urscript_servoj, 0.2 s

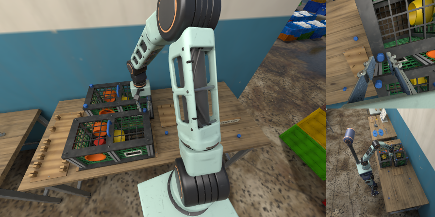R joints 11 32 21 108 -17 42 29, 499 46 234, 1 0 -100, 17 99 0, 36. Torso joints 448. Base. Head -20 50. Camera -7 109 820, 60 -22 -77, -34 -94 0
servoj([0.1945, 0.5645, 0.3676, 1.8864, -0.2944, 0.7376, 0.5100])
rq_move(189)
set_torso([0.448])
set_base([0.000, 0.000, 0.0000])
set_head([-0.3487, 0.8742])

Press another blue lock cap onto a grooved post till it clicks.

servoj([0.2633, 0.5018, 0.4197, 1.8601, -0.2782, 0.8164, 0.4687])
rq_move(174)
set_base([0.000, 0.000, 0.0001])
